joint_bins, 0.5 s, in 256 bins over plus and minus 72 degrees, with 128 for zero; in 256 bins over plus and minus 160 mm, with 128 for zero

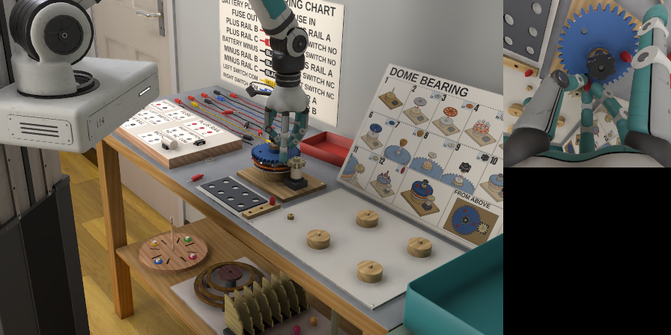R joints -52 46 100 0 34 26, 398 426 104, 0 0 -100, 90 43 0, 8, tips 0 -13 146, 99 -32 141, 7 9 146, -7 9 147, -95 -31 143. Torso joints 815. Base. Camera 686 -938 682, -24 87 -42, 96 27 0

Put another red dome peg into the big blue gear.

128 130 128 128 126 128 0 128 128 128 128 128 128 128 128 128 128 128 128 128 128 128 128 128 128 128
